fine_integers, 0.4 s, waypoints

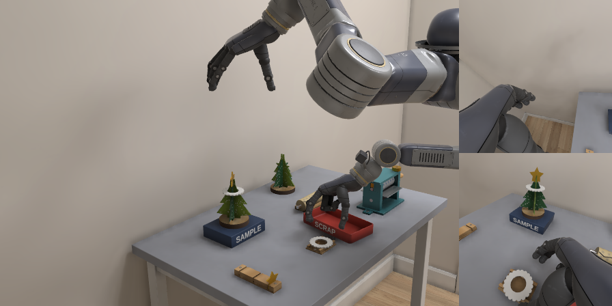R 389 33 65, 0 50 -87, 100 0 0, 75, tips 15 2 124, 24 92 126, 6 92 125, -10 40 66, -21 39 59. L 461 309 472, 14 -8 -99, -86 -51 -8, 96, tips 15 12 123, 21 -106 124, 4 -106 125, -13 -107 122, -28 -104 102. Base. Camera -92 1168 652, 54 -78 -31, -83 -56 -4
38862,3267,6476,-19274,-19255,-5166,7451,1461,213,12431,2352,9156,12557,627,9171,12505,-961,4040,6587,-2124,3881,5928,46079,30922,47167,-27132,15621,-2582,9600,1508,1198,12309,2107,-10566,12423,400,-10620,12530,-1253,-10687,12155,-2814,-10438,10221,0,0,0

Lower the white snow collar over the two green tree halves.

38910,3299,6509,-19283,-19244,-5170,7062,1539,-1156,12336,1586,10554,12368,554,4428,8095,-964,4047,6574,-2102,3888,5891,46084,30969,47159,-27118,15621,-2584,9600,1508,1197,12310,2107,-10566,12423,400,-10620,12530,-1253,-10687,12155,-2814,-10438,10221,9,-11,0
